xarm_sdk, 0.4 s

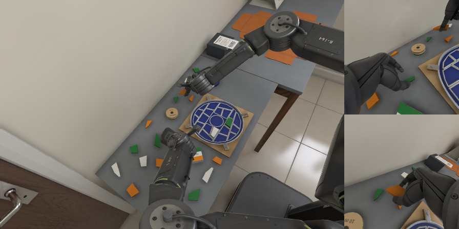R 645 -129 62, 31 17 -94, 49 -87 1, 18, tips 13 17 104, 13 58 105, 5 37 61, -8 34 54, -18 33 49. L 553 90 47, -1 -34 -94, -100 3 0, 17, tips 13 -18 105, 13 -60 105, 5 -37 62, -8 -34 56, -17 -32 50. Base. Camera 301 350 757, 39 -40 -83, -81 -58 -9
right.set_servo_cartesian([645.4, -128.8, 62.2, 179.5, -20.4, 29.8])
right.set_gripper_position(187)
right.move_thumb(13.1, 16.9, 104.3)
right.move_index(12.8, 57.7, 105.2)
right.move_middle(5.3, 36.8, 61.0)
right.move_ring(-8.2, 33.8, 54.2)
right.move_little(-17.6, 33.3, 48.9)
left.set_servo_cartesian([552.5, 89.8, 46.9, -179.9, -19.9, -91.9])
left.set_gripper_position(181)
left.move_thumb(13.1, -18.5, 104.7)
left.move_index(12.7, -60.0, 105.2)
left.move_middle(5.3, -36.6, 62.5)
left.move_ring(-8.3, -33.6, 55.8)
left.move_little(-17.5, -32.5, 49.9)
base.move(0.0, 0.0, 0.0)

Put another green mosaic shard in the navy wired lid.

right.set_servo_cartesian([548.8, -53.7, 62.5, 179.9, -19.9, 77.3])
right.set_gripper_position(153)
right.move_thumb(13.2, 18.9, 104.0)
right.move_index(12.8, 55.9, 104.8)
right.move_middle(5.3, 36.7, 60.8)
right.move_ring(-8.2, 33.8, 54.1)
right.move_little(-17.3, 33.3, 48.9)
left.set_servo_cartesian([552.9, 88.6, 47.1, -180.0, -19.9, -93.7])
left.move_thumb(13.0, -18.9, 104.7)
left.move_index(12.4, -60.5, 105.1)
left.move_middle(5.2, -37.0, 62.3)
left.move_ring(-8.4, -33.6, 56.0)
left.move_little(-18.0, -32.2, 49.9)
base.move(-0.1, 0.0, 0.0)
